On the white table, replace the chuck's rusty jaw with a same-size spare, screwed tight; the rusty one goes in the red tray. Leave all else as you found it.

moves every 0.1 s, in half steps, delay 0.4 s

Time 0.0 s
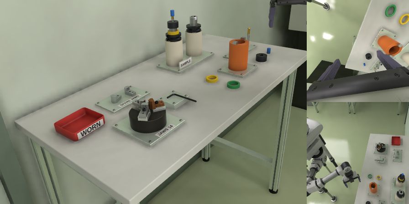C528 R608576512504598520401501515110e695535488

hold
B500502500
B500506500
B500512500
B500518500
B500523500
B500528500
B500533500
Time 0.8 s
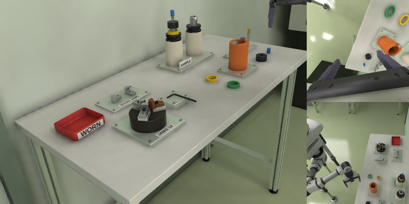C528 R607576511504598520401501515110e694535487

B500537500
B500539501
B500541501
B500543500
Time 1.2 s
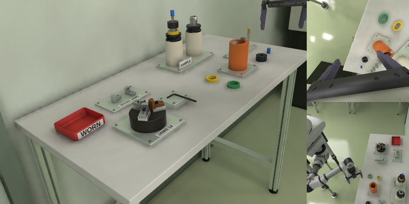C528 R598576506504598520401501515110e686535483

B500543500
B500543500
B500541500
B500539500
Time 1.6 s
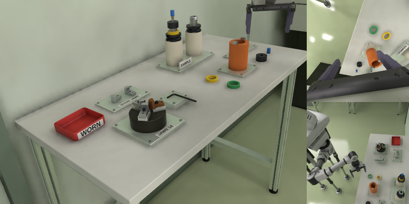C528 R581576496504598520401501515110e668535472

B500536501
B500533500
B500529500
B500524500
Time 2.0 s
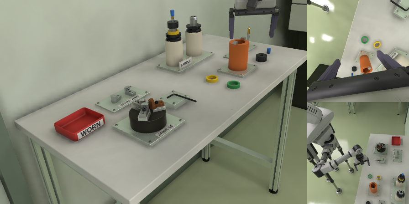C528 R566576487504598520401501515110e652535463

B500518500
B500512500
B500506500
hold
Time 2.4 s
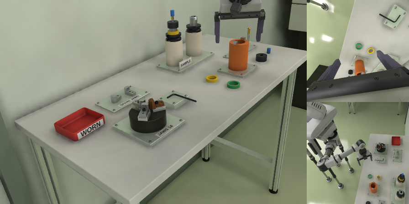C528 R556576481504598520401501515110e644535458

hold
R496504499499514507460
R487510496496532516460
R481518494491552524460
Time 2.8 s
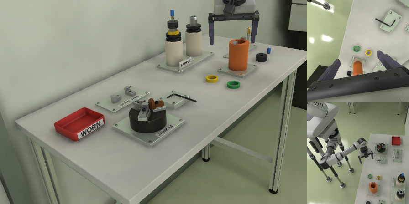C528 R552576479504598520401501515110e639535455

R477522492487564532500
R476524491484572535500
R474522490482576535460
R473522491477578531460
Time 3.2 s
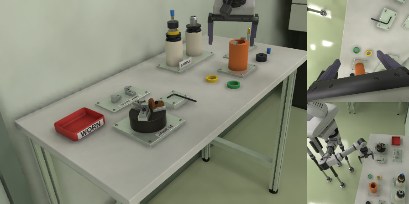C528 R550577479500598518405494530110e639536455

R473524491473576529460
R473524491470576529460
R473522491469576528460
R474522490464574527460
